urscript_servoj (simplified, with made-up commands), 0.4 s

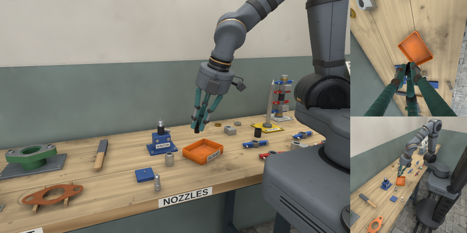R joints 19 -78 1 130 -27 38 -57, 416 201 110, 28 16 -95, -82 -46 -32, 16. Torso joints 654. Base. Camera -161 481 354, 90 -31 -32, -33 -94 -2
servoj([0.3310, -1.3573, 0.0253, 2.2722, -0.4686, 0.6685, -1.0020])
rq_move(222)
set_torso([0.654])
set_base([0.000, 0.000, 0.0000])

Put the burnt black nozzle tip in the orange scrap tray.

servoj([0.3589, -1.3901, 0.0586, 2.3950, -0.4845, 0.5250, -0.8610])
rq_move(239)
